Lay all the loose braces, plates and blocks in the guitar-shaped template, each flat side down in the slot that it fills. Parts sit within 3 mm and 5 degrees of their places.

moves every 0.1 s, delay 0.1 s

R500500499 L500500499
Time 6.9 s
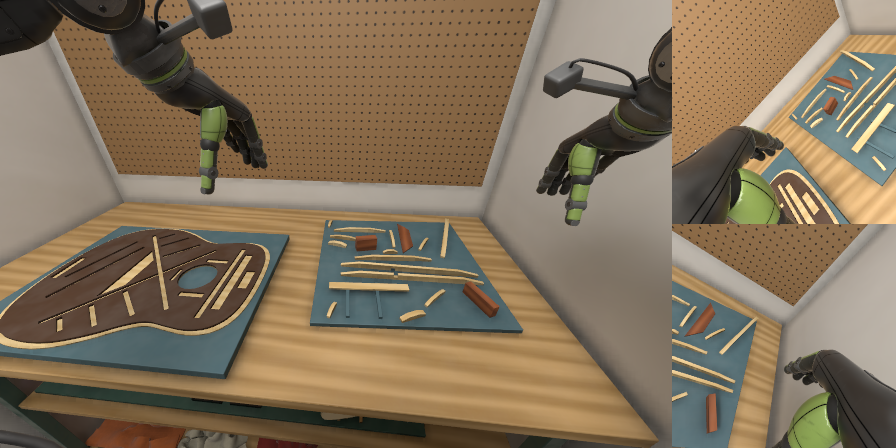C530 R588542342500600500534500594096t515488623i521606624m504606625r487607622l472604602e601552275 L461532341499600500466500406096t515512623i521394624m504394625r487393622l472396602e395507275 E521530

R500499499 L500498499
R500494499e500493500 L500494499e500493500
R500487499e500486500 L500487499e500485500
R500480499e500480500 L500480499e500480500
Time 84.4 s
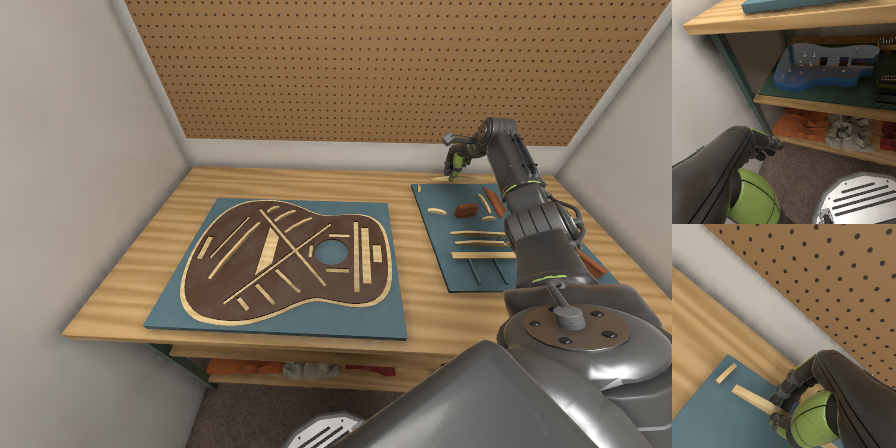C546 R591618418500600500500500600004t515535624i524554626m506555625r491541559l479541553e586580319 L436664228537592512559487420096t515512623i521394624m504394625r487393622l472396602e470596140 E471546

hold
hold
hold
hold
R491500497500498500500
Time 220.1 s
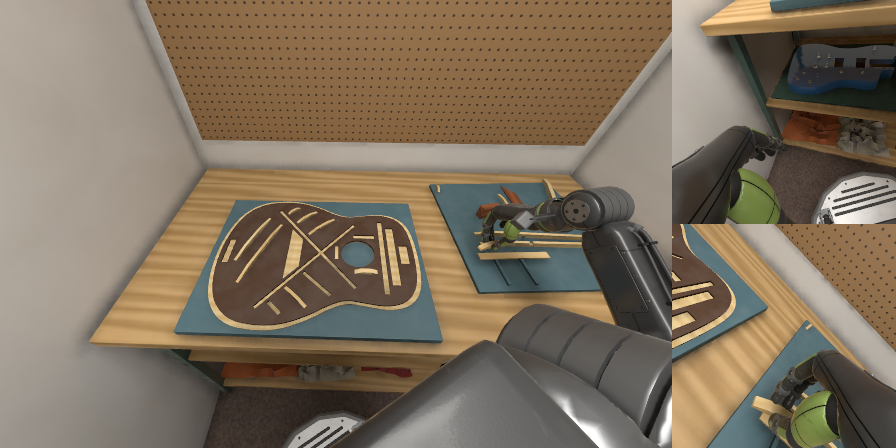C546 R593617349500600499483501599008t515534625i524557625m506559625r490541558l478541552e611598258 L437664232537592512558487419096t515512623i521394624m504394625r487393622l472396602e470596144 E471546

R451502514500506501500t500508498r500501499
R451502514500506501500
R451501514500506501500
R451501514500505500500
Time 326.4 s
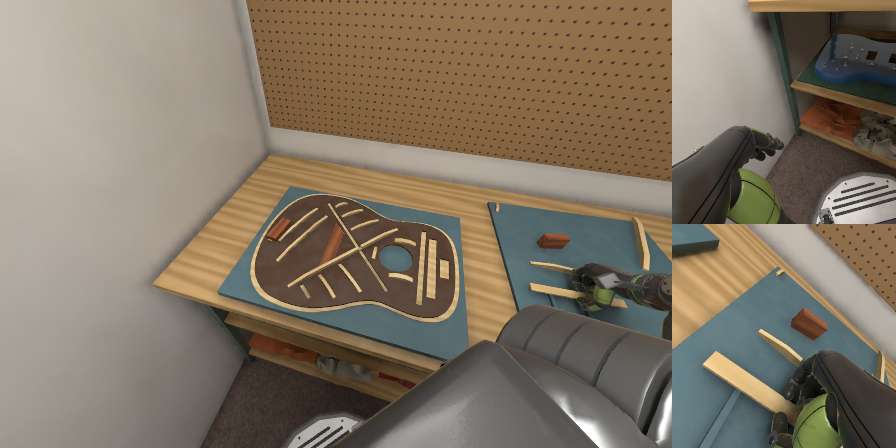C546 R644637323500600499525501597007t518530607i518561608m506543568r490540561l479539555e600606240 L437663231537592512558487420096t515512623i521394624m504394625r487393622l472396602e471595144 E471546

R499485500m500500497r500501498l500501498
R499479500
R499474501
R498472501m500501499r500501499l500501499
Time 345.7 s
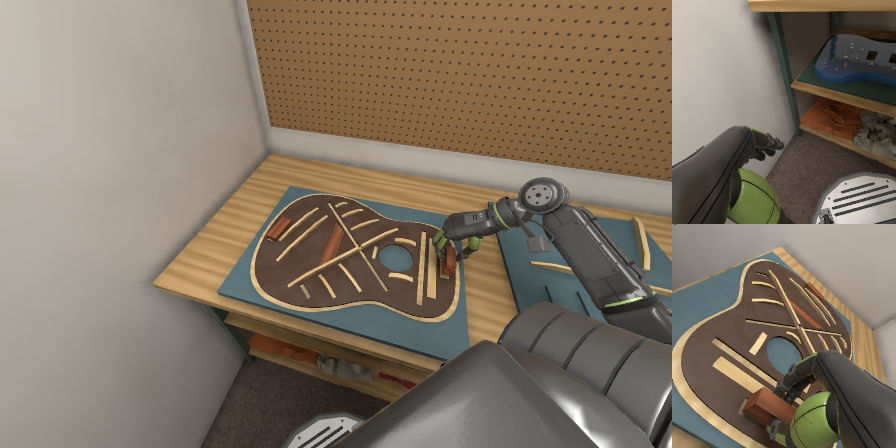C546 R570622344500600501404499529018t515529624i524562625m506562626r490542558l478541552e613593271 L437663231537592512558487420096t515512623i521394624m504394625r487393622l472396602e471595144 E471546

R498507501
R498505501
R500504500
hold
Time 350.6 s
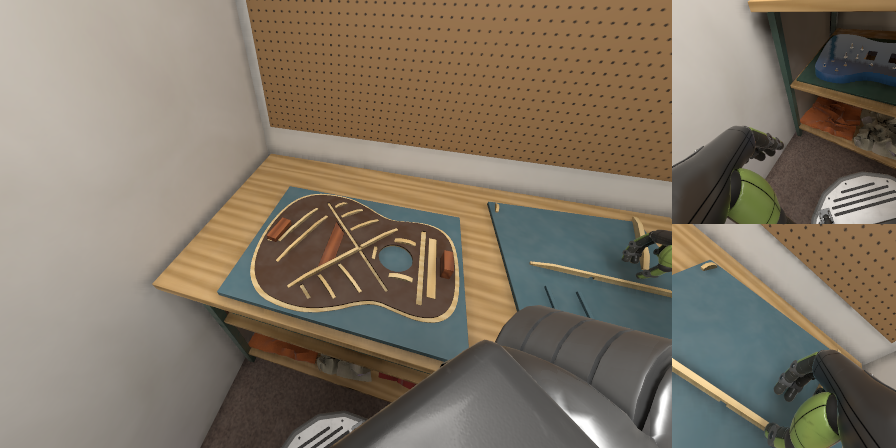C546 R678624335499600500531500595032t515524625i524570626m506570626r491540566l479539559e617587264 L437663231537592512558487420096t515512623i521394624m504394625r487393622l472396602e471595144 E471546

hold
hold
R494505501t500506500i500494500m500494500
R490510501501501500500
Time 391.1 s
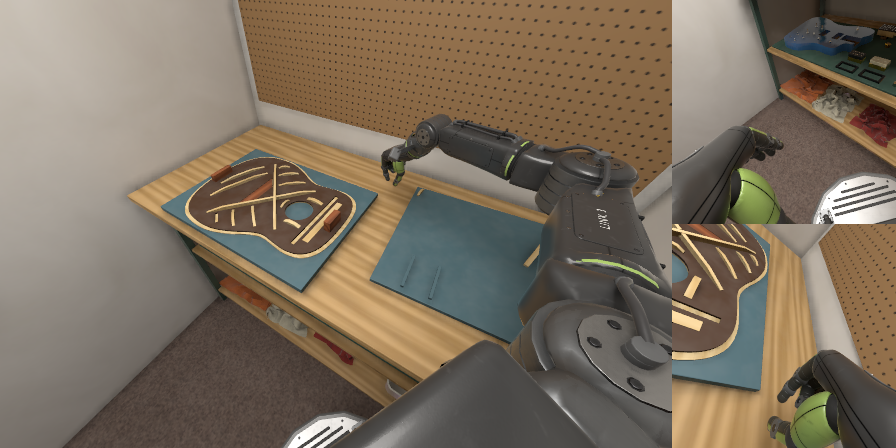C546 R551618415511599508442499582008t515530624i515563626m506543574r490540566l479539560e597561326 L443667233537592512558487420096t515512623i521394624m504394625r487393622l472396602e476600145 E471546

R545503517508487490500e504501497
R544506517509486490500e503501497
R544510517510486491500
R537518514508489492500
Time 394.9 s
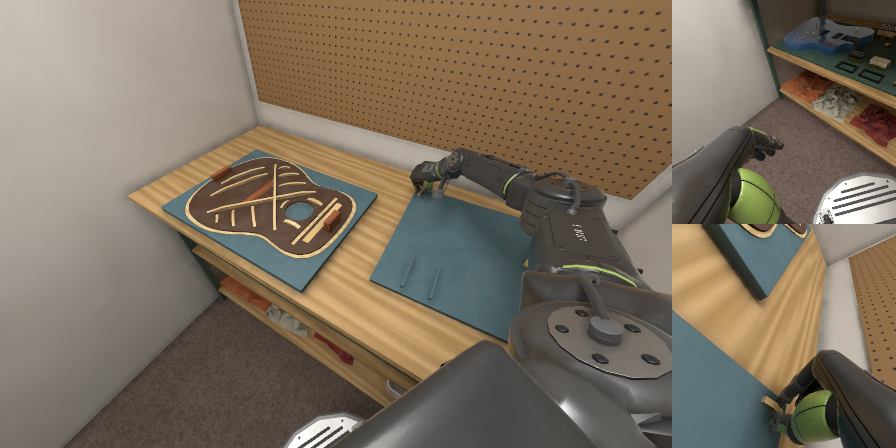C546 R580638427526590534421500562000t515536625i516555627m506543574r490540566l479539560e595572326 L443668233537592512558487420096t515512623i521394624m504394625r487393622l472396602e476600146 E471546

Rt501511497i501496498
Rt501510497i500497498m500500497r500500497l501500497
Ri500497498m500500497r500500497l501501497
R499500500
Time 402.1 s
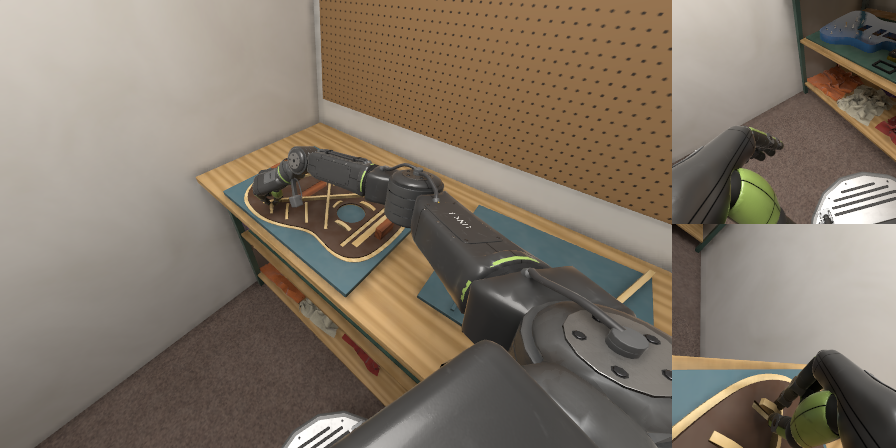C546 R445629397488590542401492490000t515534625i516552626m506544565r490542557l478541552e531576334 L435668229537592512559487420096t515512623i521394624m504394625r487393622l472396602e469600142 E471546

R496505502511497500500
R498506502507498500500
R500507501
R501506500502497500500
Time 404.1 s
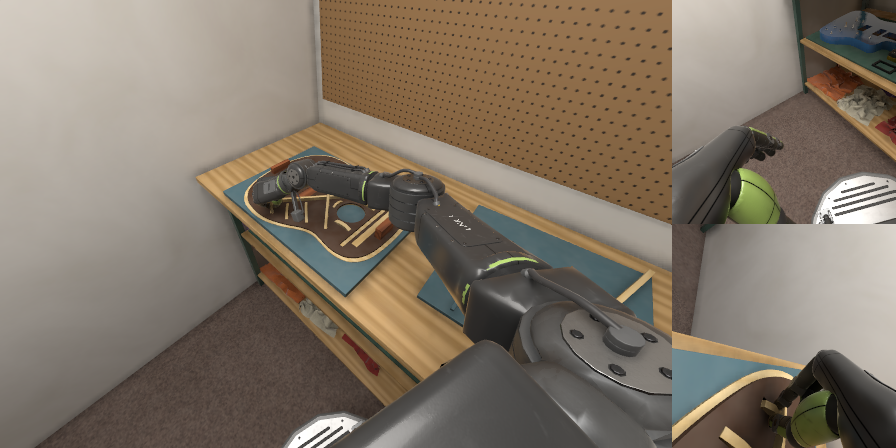C546 R444633397487584552401493486000t515534625i517552626m506544565r490542557l478541552e533578334 L435668229537592512559487420096t515512623i521394624m504394625r487393622l472396602e469600142 E471546

R499502501503504501500e503494501
R499503501505508503500
R499503500506509505500
R499503500506508505500t503510497i500498498
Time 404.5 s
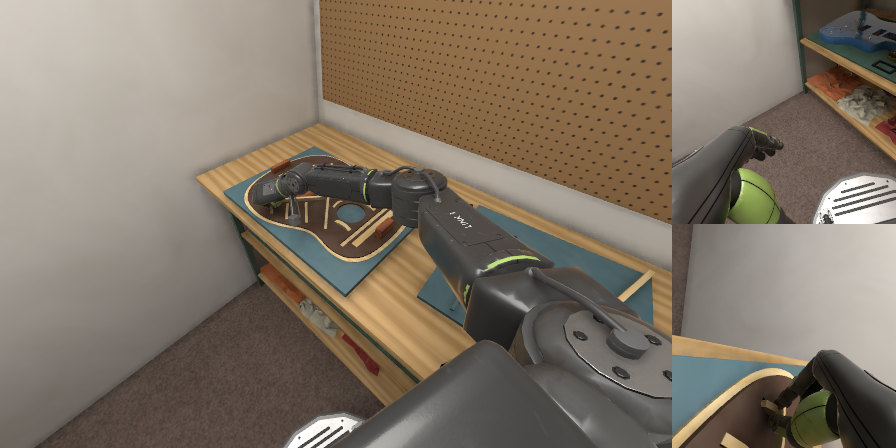C546 R444633398488581558401490494000t514534625i517552626m506544565r490542557l478541552e535575335 L435668229537592512559487420096t515512623i521394624m504394625r487393622l472396602e469600142 E471546

R499503500505508503500
R499502500503508502500
R500502499503502501500
R501502497503495500500
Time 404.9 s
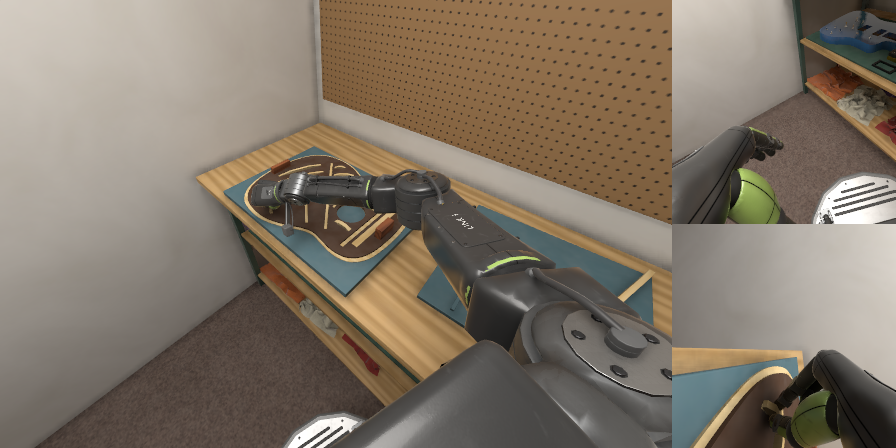C546 R443633398491577563401486502000t514534625i516552626m506544565r490542557l478541552e536577335 L435668229537592512559487420096t515512623i521394624m504394625r487393622l472396602e469600142 E471546

R501502497502494500500
hold
hold
Rt503508498i500498499
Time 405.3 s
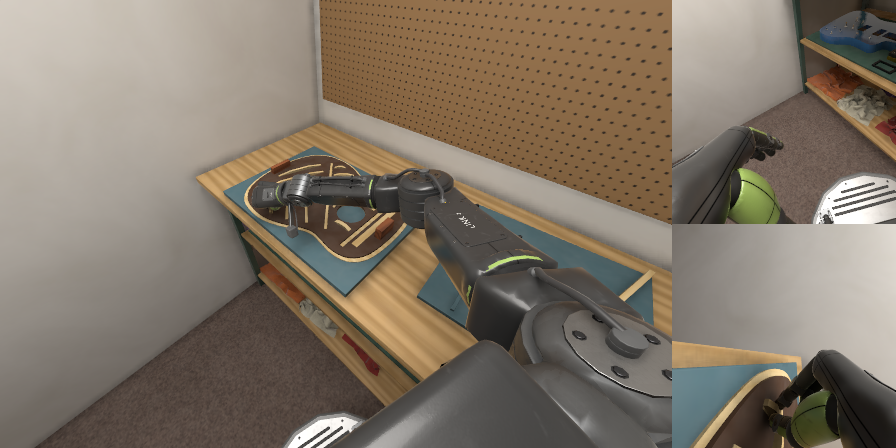C546 R443633397487576564401486496000t514535625i516553626m506544565r490542557l478541552e537576335 L435668229537592512559487420096t515512623i521394624m504394625r487393622l472396602e469600142 E471546

Rt501503499i500499500
Rt500499500i500501500
Rt500497500i499503501
Rt500495500i499505500
Rt501491500i498514500m500499504r500498503l500500502
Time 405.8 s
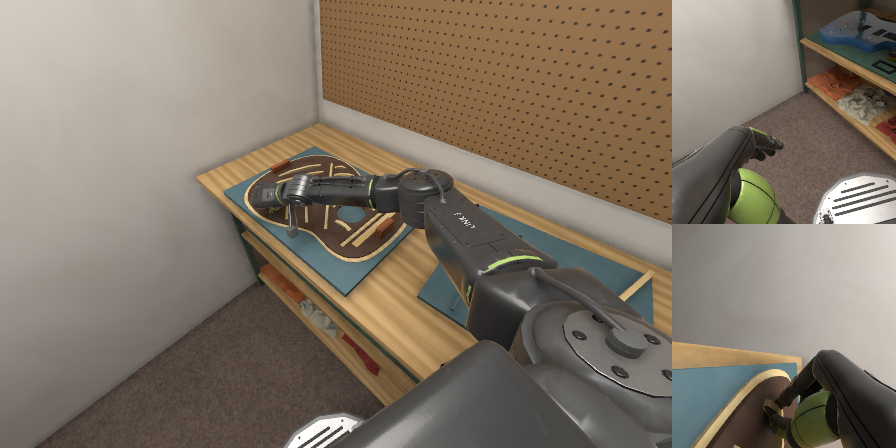C546 R443633397487576564401486496001t514533625i516554626m506544565r490542557l478541552e537577335 L435668229537592512559487420096t515512623i521394624m504394625r487393622l472396602e469600142 E471546

Rt502491500i498515500m500500506r500497504l500499503
Rt502492500i499508499m500500503r500499506l500499503
Rt503494500i500500499m500500502
Rm500500502r500501503l501498503
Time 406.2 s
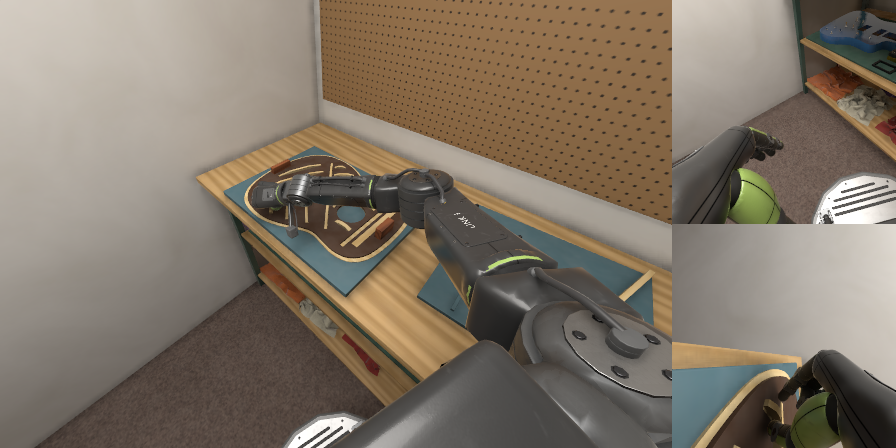C546 R443633397487576564401486496014t513526624i515567626m507544570r490540562l478540555e537577335 L435668229537592512559487420096t515512623i521394624m504394625r487393622l472396602e469600142 E471546

Rt504497500r500500502l501498503
R501500500t504498501i500499500m500500502r500500502l501499503
R501498500m500500502
R501494500m500500502
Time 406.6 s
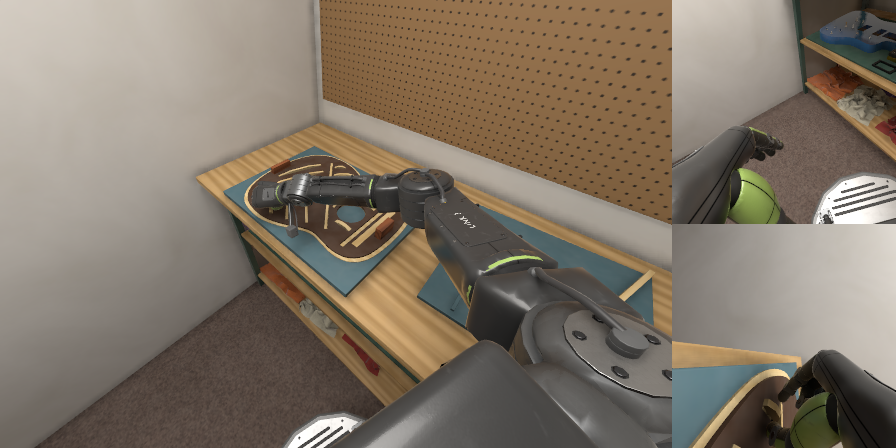C546 R444633397487576564401487496014t515524624i515564626m507544572r490540566l479538558e537576335 L435668229537592512559487420096t515512623i521394624m504394625r487393622l472396602e469600142 E471546

R500490500t502500501m500500502
R500492501t499504500l500500501
R500497500t498507500
hold
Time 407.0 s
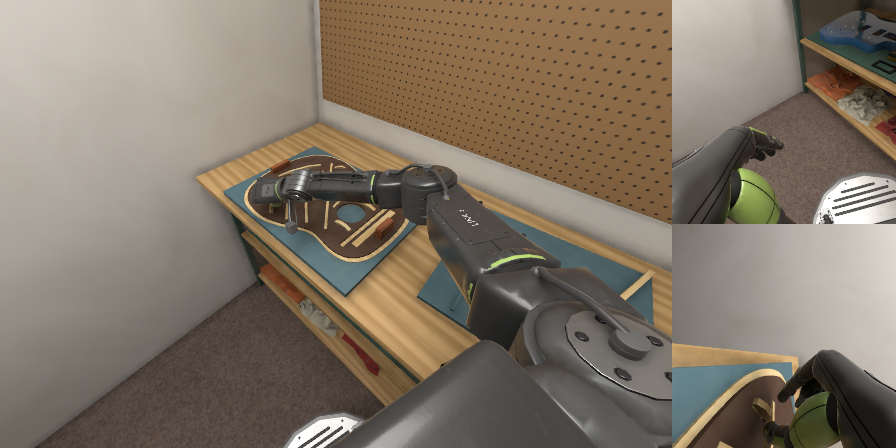C546 R444630397487576564401486496013t516526625i515564626m507544574r490540566l479539559e538575335 L435668229537592512559487420096t515512623i521394624m504394625r487393622l472396602e469600142 E471546

hold
R500493500
R500485500
R500477500
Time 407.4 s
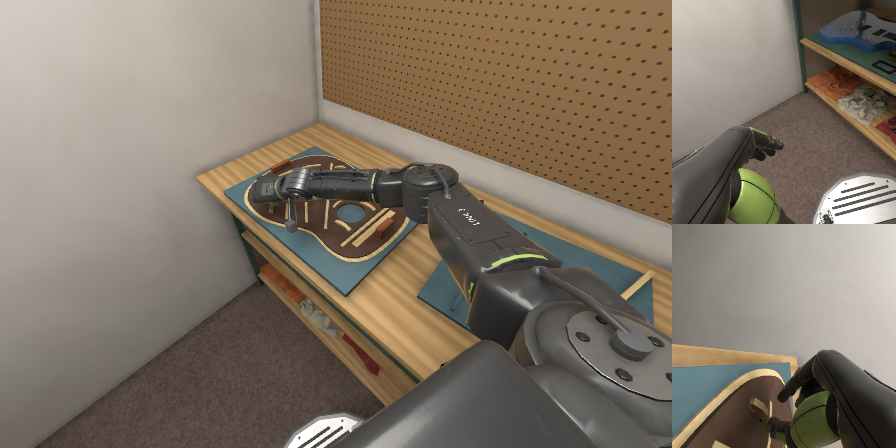C546 R444628397487576564401486496009t515530625i515564626m507544574r490540566l479539560e538574335 L435668229537592512559487420096t515512623i521394624m504394625r487393622l472396602e469600142 E471546

R500474500e502481504
R500477500e502484503
R500485500e501489502
R500494499e501495501
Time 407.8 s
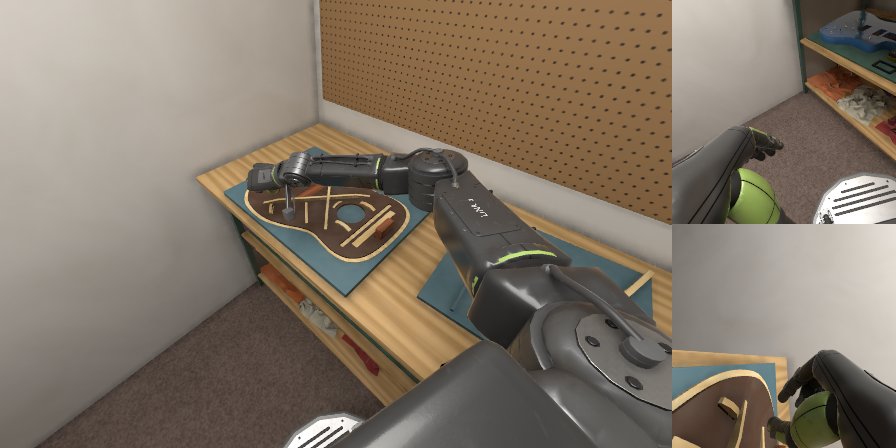C546 R444618397487576564401486496008t515530625i515564626m507544574r490540566l479539560e540568337 L435668229537592512559487420096t515512623i521394624m504394625r487393622l472396602e469600142 E471546

Re501500500
hold
hold
R500500500
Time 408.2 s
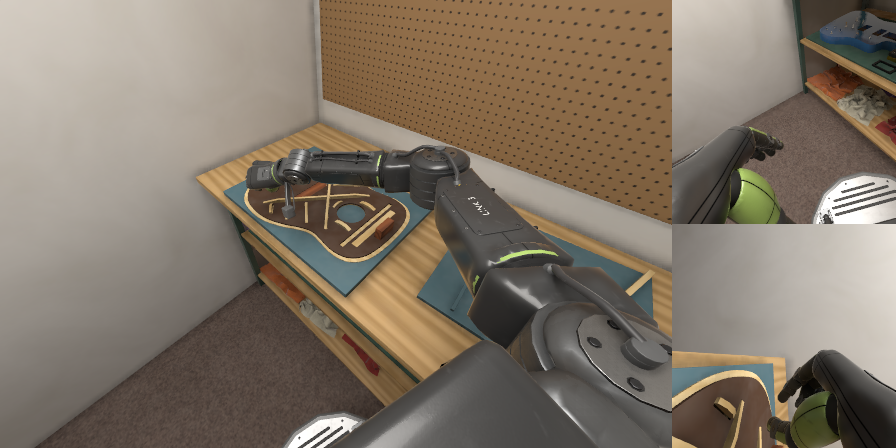C546 R444617397487576564401486496008t515530625i515564626m507544574r490540566l479539560e540567337 L435668229537592512559487420096t515512623i521394624m504394625r487393622l472396602e469600142 E471546

hold
Rt500499500i500502500m499500501
Rt499490502i500512502m499501510
Rt499475502i503526502m498512533
Rt500465499i506533499m498541546
Rt501469497i504526497m500553537
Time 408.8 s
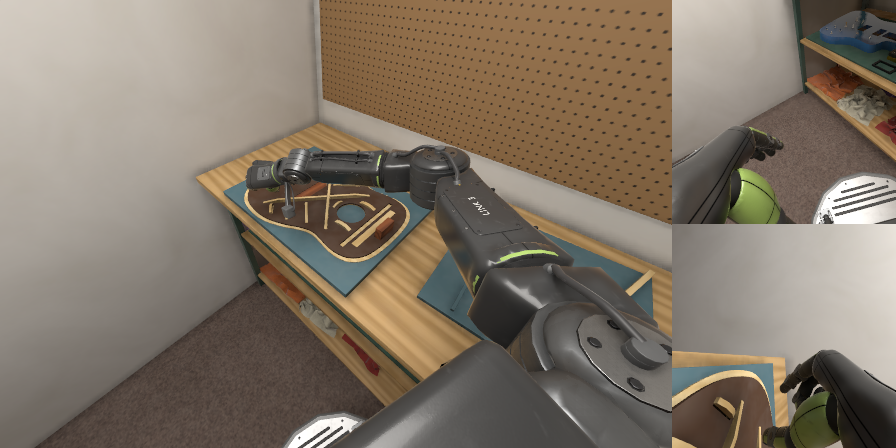C546 R444617397487576564401486496039t514513627i517584628m505549600r490540566l479539560e540567337 L435668229537592512559487420096t515512623i521394624m504394625r487393622l472396602e469600142 E471546

Ri506516496m502547515
Rt500492498i504507498m502526502
hold
hold
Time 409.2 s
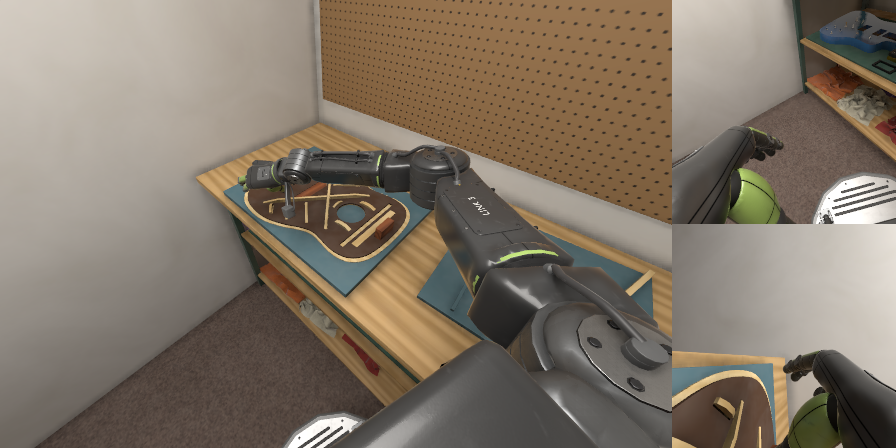C546 R444617397487576564401486496096t515488623i523606624m506605626r490540566l479539560e540567337 L435668229537592512559487420096t515512623i521394624m504394625r487393622l472396602e469600142 E471546

hold
B504501500
B514504500
B528509501
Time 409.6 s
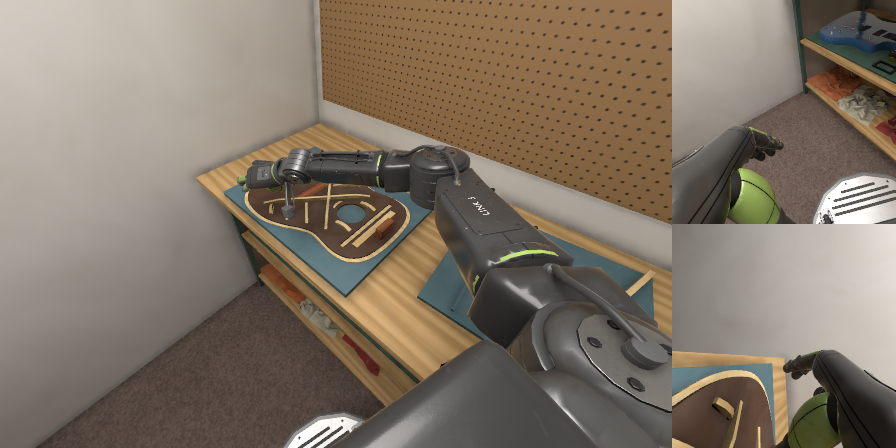C546 R443616398487575564401486496096t515488623i524606624m506606626r490540566l479539560e540567337 L434668229537592512559487420096t515512623i521394624m504394625r487393622l472396602e468600142 E471546

B540512501
B548514501
B550515501
B548515501
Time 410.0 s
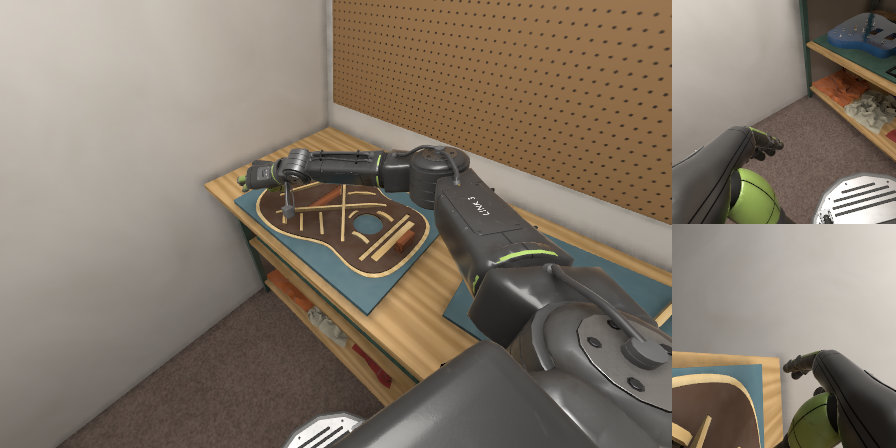C545 R444612403487576564401486496096t515488623i524606624m506606626r490540566l479539560e543562340 L435662235537592512559487420096t515512623i521394624m504394625r487393622l472396602e471595145 E471546

B542513501
B532510501
R502499498500500500500 B519506500
hold
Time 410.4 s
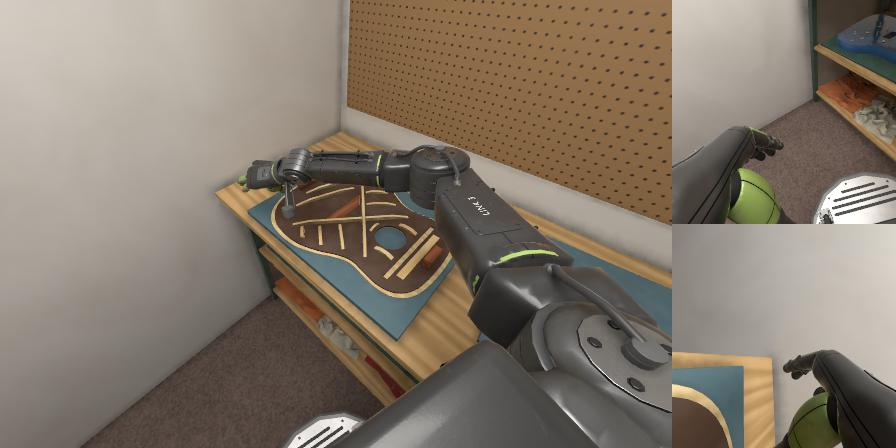C546 R448615399488576564401487497096t515488623i524606624m506606626r490540566l479539560e545564337 L438665231537592511558486420096t515512623i521394624m504394625r487393622l472396602e472598142 E471546

hold
hold
hold
hold
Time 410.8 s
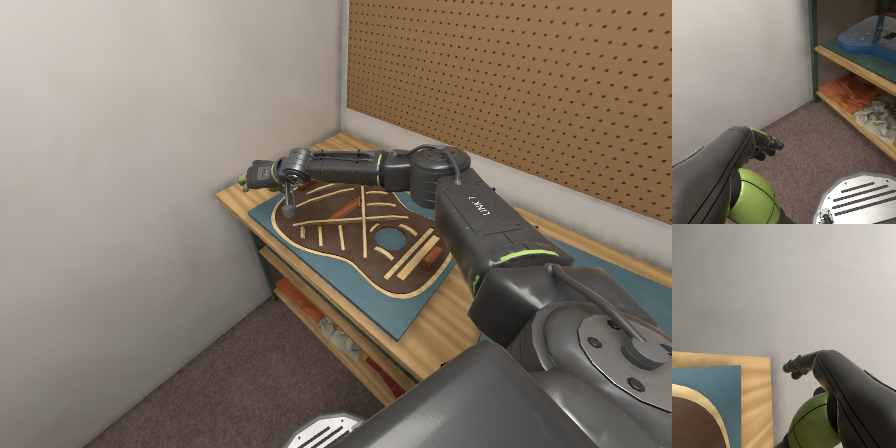C546 R448614399488576564401486497096t515488623i524606624m506606626r490540566l479539560e544564338 L438665231537592512558487420096t515512623i521394624m504394625r487393622l472396602e471598144 E471546

hold
hold
hold
hold
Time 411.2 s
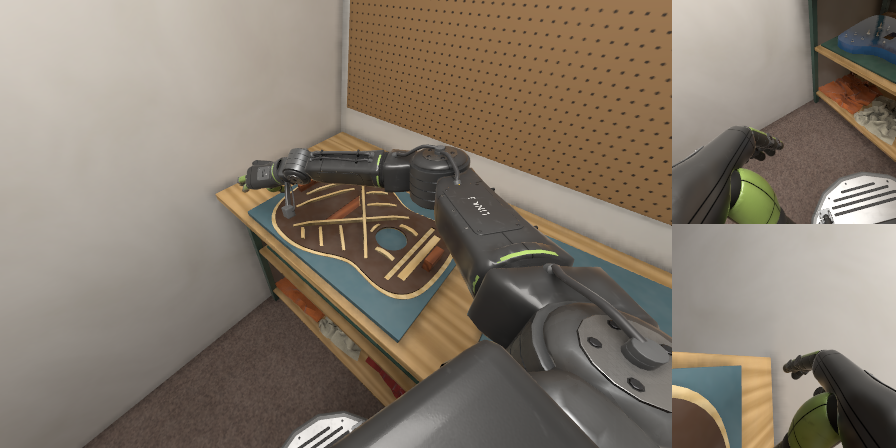C546 R448614399488576564401486497096t515488623i524606624m506606626r490540566l479539560e544564338 L438665231537592512558487420096t515512623i521394624m504394625r487393622l472396602e471598143 E471546

R504500497497500500500t500514501i500487501m500491499
R509500493494500499500t500516501i500484501m500488499
R514499488491499498500t500514500i500487500m500488500
R517500485488499498500t500512500i500488500m500487501
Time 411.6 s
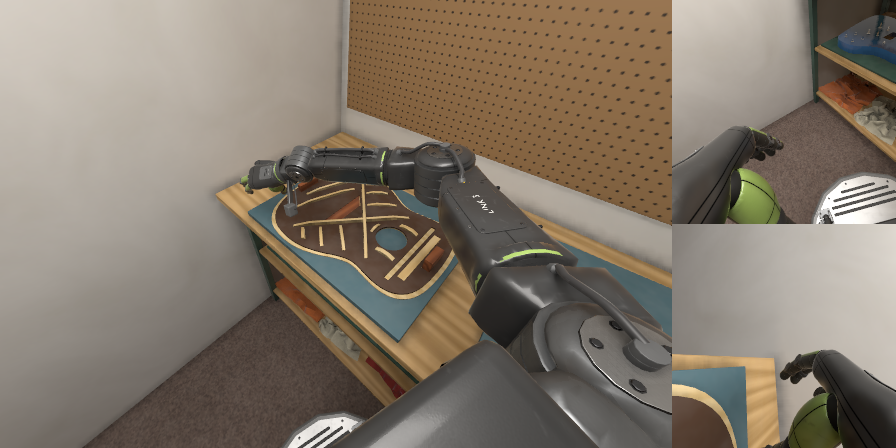C546 R451614396488580559401487498077t515502624i524592625m506596625r490540566l479539560e546563338 L438665231537592512558487420096t515512623i521394624m504394625r487393622l472396602e471598143 E471546

R520499483486498498500t500515500i500487500m500488500
R522499481485498497500t500515500i500488500m500488500
R522499481484498497500t500512500i500488500m500488500
R522499481484497497500t500509500i500488500m500488500
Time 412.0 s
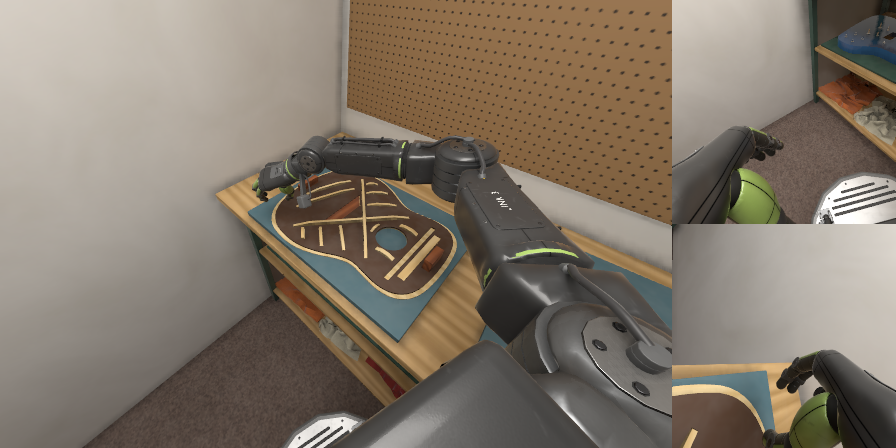C546 R459614388490590541401490497045t515519624i524577625m506581625r490540566l479539560e554561338 L438665231537592512558487420096t515512623i521394624m504394625r487393622l472396602e471598143 E471546

R522501481484497496500t500508500i500490500m500488500
R522502481484497495500t500502500i500495500m500495500e510496499
R522504481484497495500t500503500i500498500m500495500e510498498
R521507482485497495500t500501500i500499500m500499500
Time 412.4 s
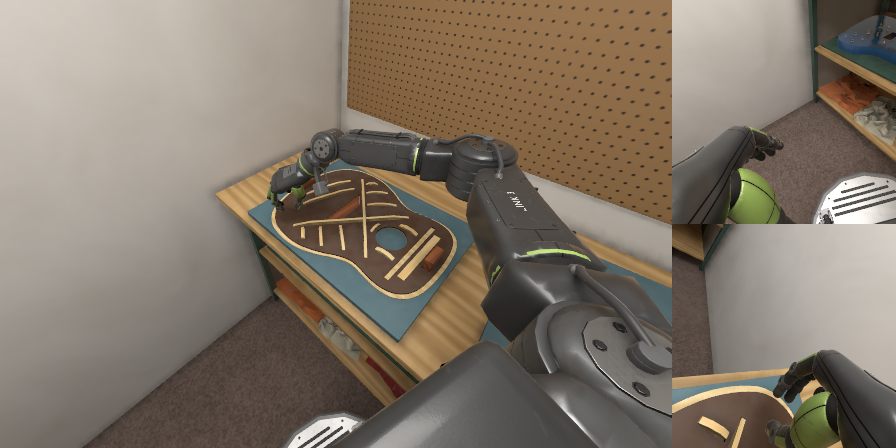C546 R469615379494598519400495495026t515526624i524566625m506569625r490540566l479539560e560560337 L438665231537592512558487420096t515512623i521394624m504394625r487393622l472396602e471598143 E471546

R518513485487498496500t501506499i500496499m500497499r500500498l500501498
R514518488490498496500t500502500i500499500r500499500l500501500
R508518493494499498500t500505499i500498499m500497499r500500499l500500499
R503515497497500499500t500501500i500501500m500500501r500500501l500500501
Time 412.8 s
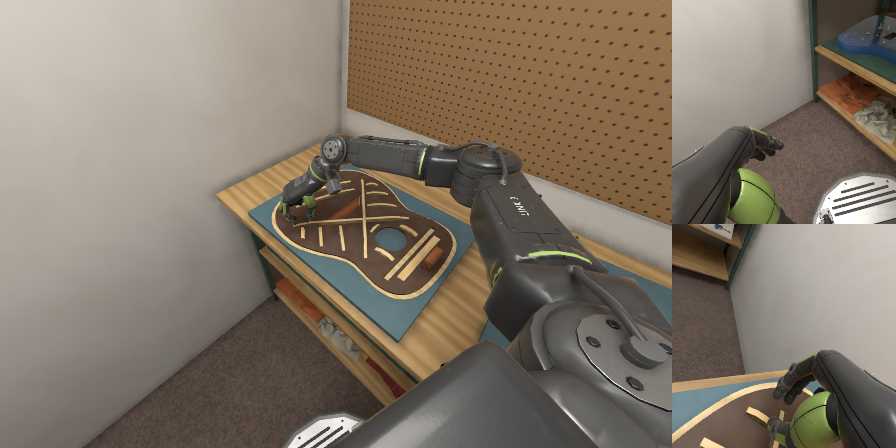C546 R477621373500600501400500492020t515530624i524563625m506565625r490540565l479539559e563563336 L438666231537592512558487420096t515512623i521394624m504394625r487393622l472396602e471598143 E471546

R501509499t500498501i500502501m500500501
R500503500t500497501i500502501
hold
hold
hold
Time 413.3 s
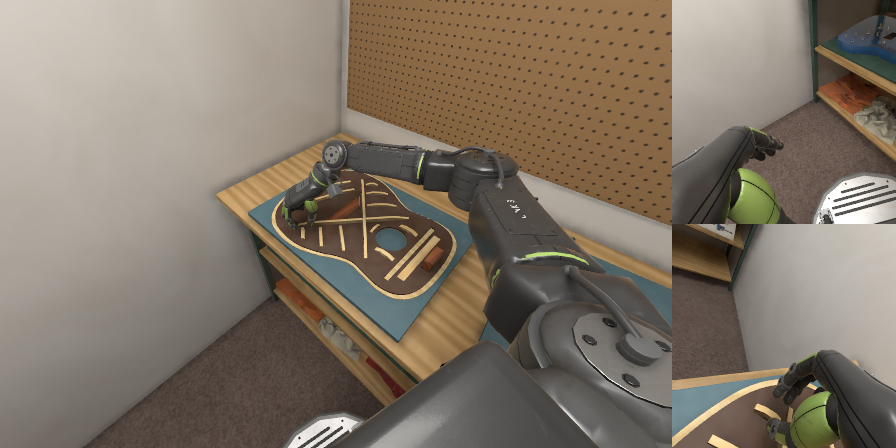C546 R477624372500600500400500492021t515529625i524565626m506565625r490540566l478539560e562565336 L438666231537592512558487420096t515512623i521394624m504394625r487393622l472396602e471598143 E471546

hold
R499501499
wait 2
R500501500
hold
R499502500
R498507502502500500500
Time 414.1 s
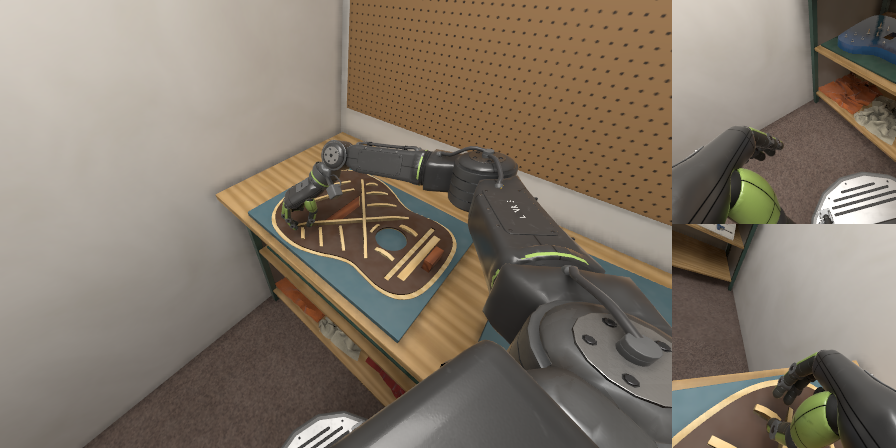C546 R477625372500600500400500492021t515529625i524565626m506565625r490540566l478539560e562565336 L438666231537592512558487420096t515512623i521394624m504394625r487393622l472396602e471598143 E471546

R497513503503500500500
R498516502
R499514501
R500510501
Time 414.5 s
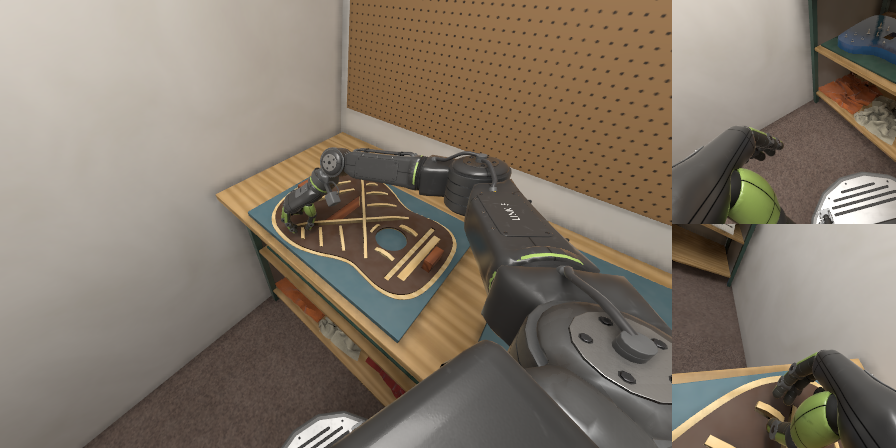C546 R476630373500600502400500492021t515529625i524565626m506565625r490540566l478539560e561567336 L438666231537592512558487420096t515512623i521394624m504394625r487393622l472396602e471598143 E471546

R500507500
hold
hold
hold
R500501500t500506500i500494500m500495500
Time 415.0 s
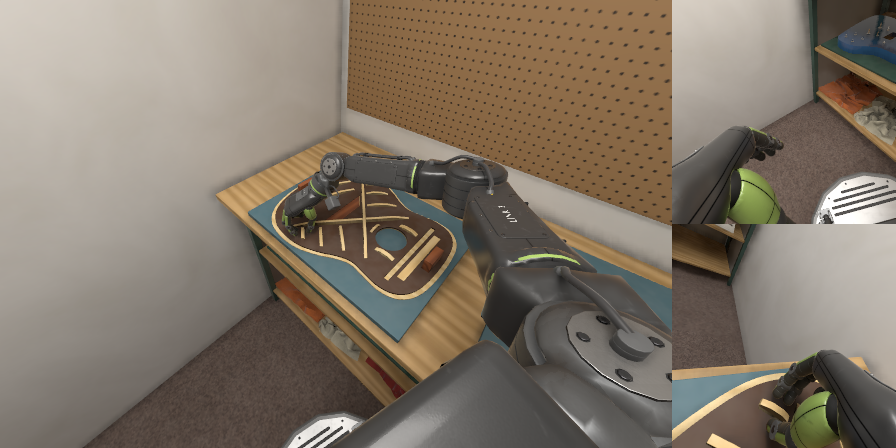C546 R476632373500600502400500492021t515529625i524565626m506565625r490540566l478539560e560569336 L438666231537592512558487420096t515512623i521394624m504394625r487393622l472396602e471598143 E471546

hold
Rt500506500i500494500m500495500
Rt500506500i500494500m500495500
Rt500505500i500494500m500495500
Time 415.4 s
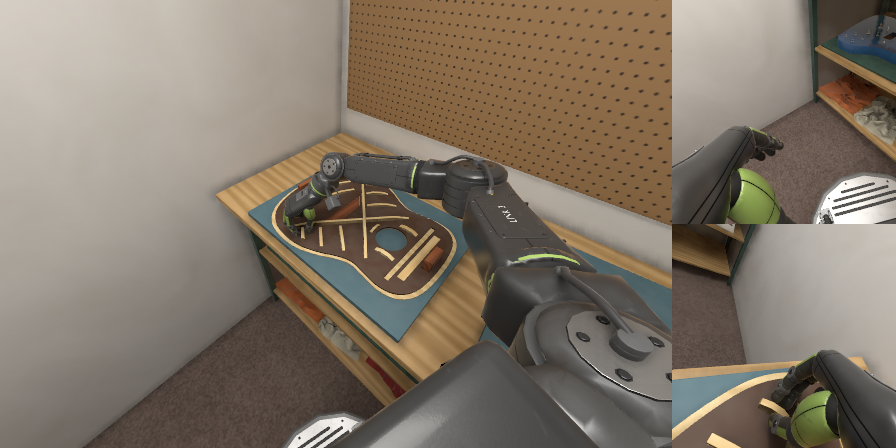C546 R476632374500600502400500492009t515535625i524558626m506560626r490540566l478539560e560569336 L438666231537592512558487420096t515512623i521394624m504394625r487393622l472396602e471598143 E471546

Rt500506500i500493500m500494500
Rt500504498i499497499m500498499
Rt501509496i498496497m500497497r500500497l501500498
Rt501510496
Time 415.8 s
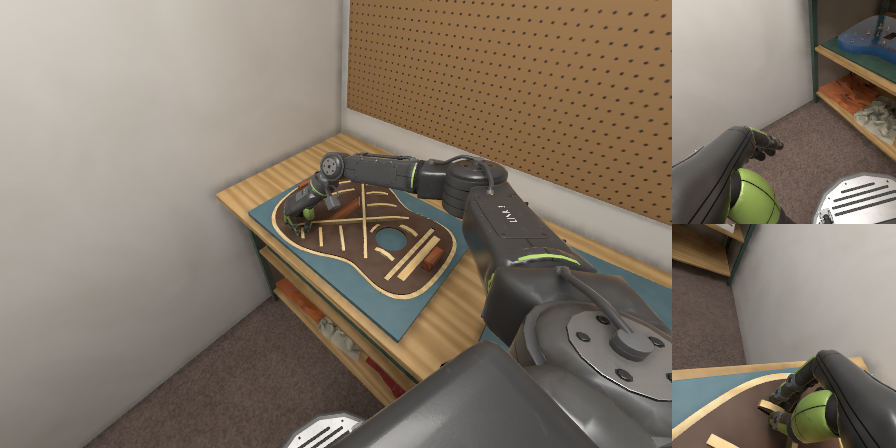C546 R476632374500600502400500492005t515536625i524554627m506557626r490540566l478539559e560569336 L438666231537592512558487420096t515512623i521394624m504394625r487393622l472396602e471598143 E471546

Rr500500497l501500497
Rt501508498m500497499r500500497
Rr500500497l500500498
Rr500500497l500500498
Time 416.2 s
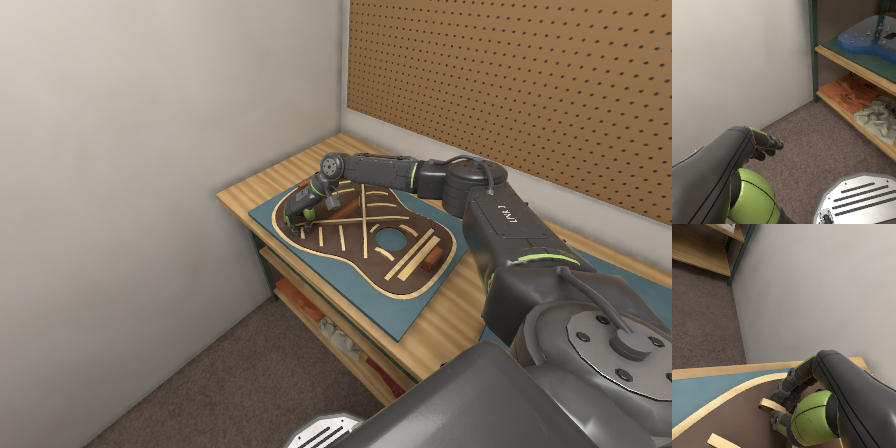C546 R476632373500600502400500492004t515537624i523556625m506557625r490540562l479539556e560569336 L438666231537592512558487420096t515512623i521394624m504394625r487393622l472396602e471598143 E471546

R500500500503501501500
R501501499508502501500r500501498l500501498e510492500
R502501498512502500500
R502500498513502500500
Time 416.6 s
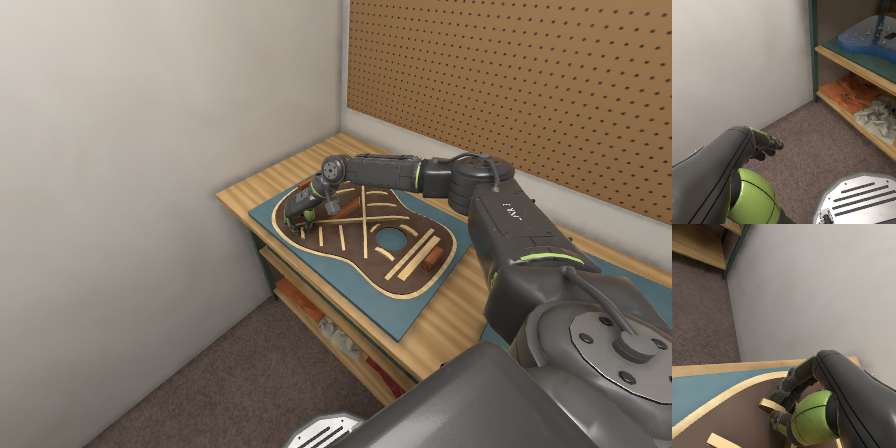C546 R476632374499599510400500494004t515537624i523556625m507557625r490541559l479540554e562567336 L438666231537592512558487420096t515512623i521394624m504394625r487393622l472396602e471598143 E471546

R502501499511499501500r500501499l500501499
R501501499506495501500
R501502498503496501500
R500502497502503500500
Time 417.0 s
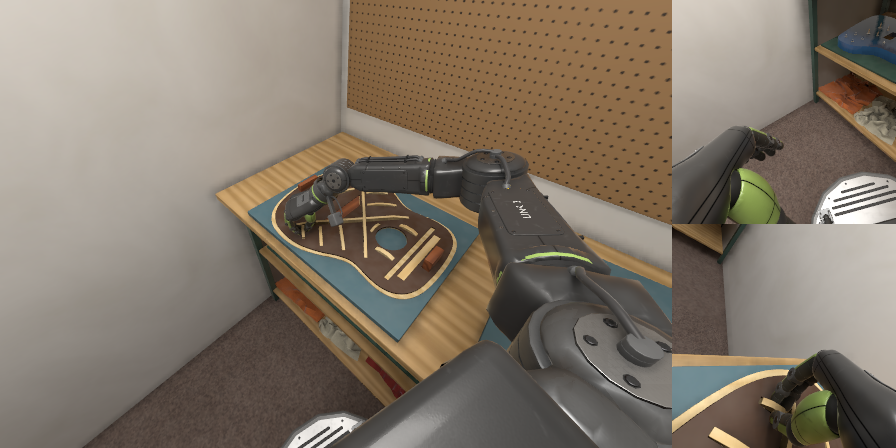C546 R476631374497597524400500491004t515538624i523556625m506557625r490542558l478541553e567565335 L438665231537592512558487420096t515512623i521394624m504394625r487393622l472396602e471598143 E471546

R500502496502506500500
R500502497501504500500
hold
hold
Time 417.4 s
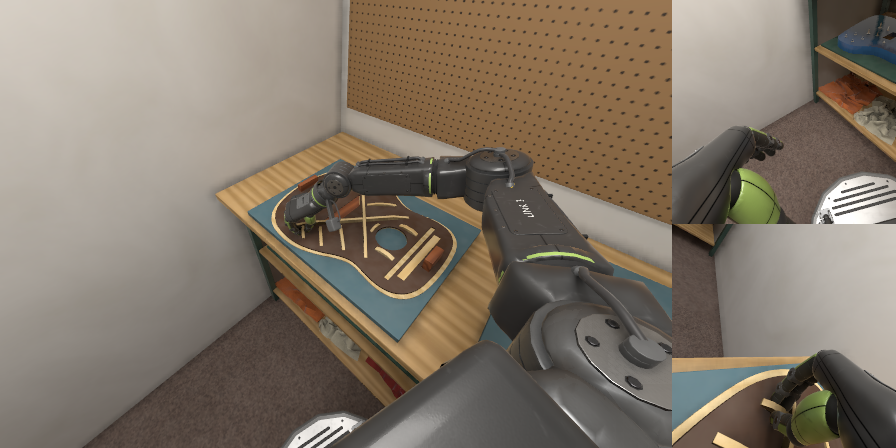C546 R477631373499597526400500497004t515537625i523556625m506557625r490542558l478541553e568564335 L438665231537592512558487420096t515512623i521394624m504394625r487393622l472396602e471598143 E471546

Rt501506498i500497499m500497499r500501499
Rt500502500i500499500m500499500r500501500
Rt500499500i500501500m500501500r500499500
Rt500497500i500504500m500503500r500499500
Rt500496500i500506500m500506500
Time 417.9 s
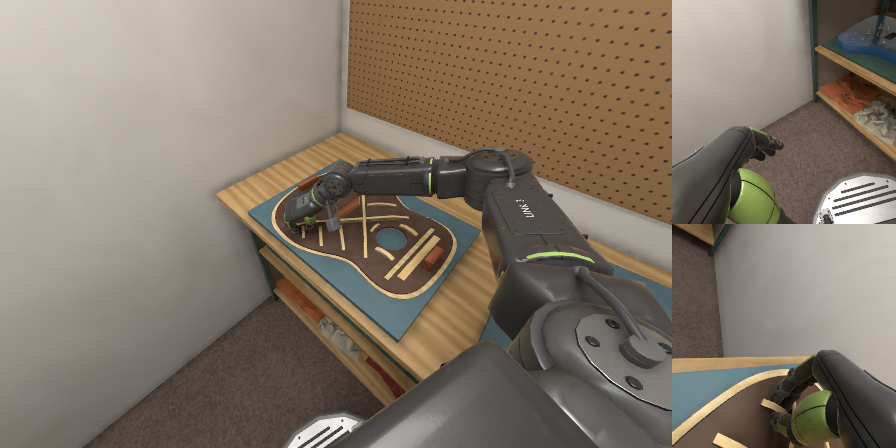C546 R477631373499597526400500497006t514536625i523556625m507558625r490542558l478541552e568564335 L438665231537592512558487420096t515512623i521394624m504394625r487393622l472396602e471598143 E471546

Rt501494499i500508500r500500503l500500502
Rt501496500i501508501r500500504l501498505
Ri501507501r500499503
Ri501506501r500500502l500500503
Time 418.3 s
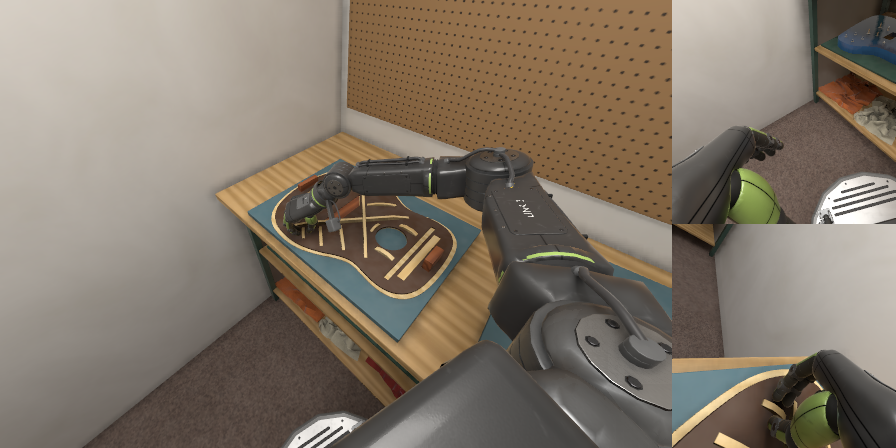C546 R477631373499597526400500496017t515530624i523561625m507563625r490541560l478541555e568564335 L438665231537592512558487420096t515512623i521394624m504394625r487393622l472396602e471598143 E471546

R500500500r500500502l500500502
R500498500l500500502
R499493500r500500502
R499489501i500498501r500500502
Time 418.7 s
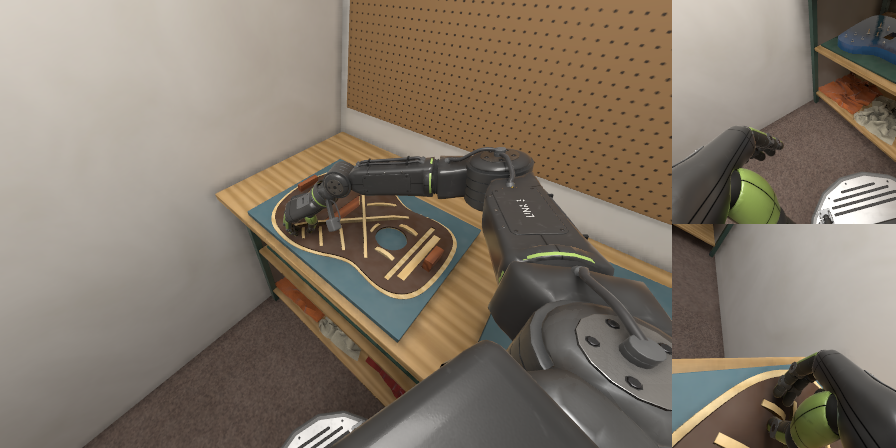C546 R477630373499597525400500496020t515530625i524567625m507563626r490541563l479540559e568563335 L438665231537592512558487420096t515512623i521394624m504394625r487393622l472396602e471598143 E471546

R500492501i500497500
Ri500497500r500499502
hold
Ri500499500
